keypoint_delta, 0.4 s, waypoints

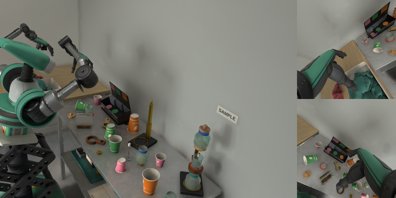R -366 654 1613, 0 100 0, 82 0 58, 96, tips 15 -12 123, 23 106 124, 6 106 125, -10 41 66, -21 39 60. L -690 665 1859, 0 100 0, -82 0 -58, 96, tips 15 12 123, 23 -106 124, 6 -106 125, -10 -40 66, -21 -39 59. Base. Camera 1795, 4 45 89, 100 -10 0

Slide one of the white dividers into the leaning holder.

R500500500t500500500i500500500m500500500r500500500l500500499 L517512485499501513503499490t500494501i500510501m500507500r500500500l500500500 B500500500
